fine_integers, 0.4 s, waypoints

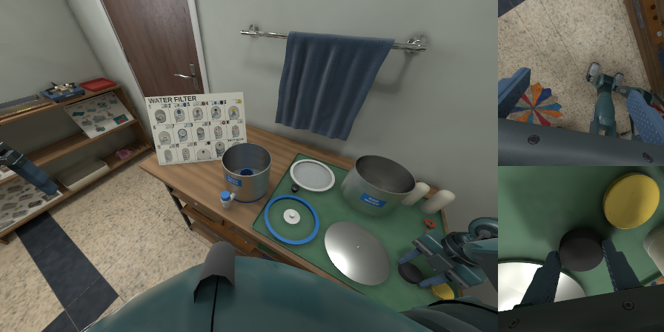R 172 -479 30, -5 19 -98, -97 -25 0, 48. L 350 398 305, 1 0 -100, 18 -98 0, 110. Base. Head -8 45. Camera 110 -11 560, 70 -10 -70, -14 -99 0
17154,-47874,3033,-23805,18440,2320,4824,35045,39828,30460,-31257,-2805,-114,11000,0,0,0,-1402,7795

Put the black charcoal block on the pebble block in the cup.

17196,-47827,3602,-23817,18446,2312,3791,35056,39831,30416,-31257,-2810,-115,11000,-2,-3,-1,-1389,7797
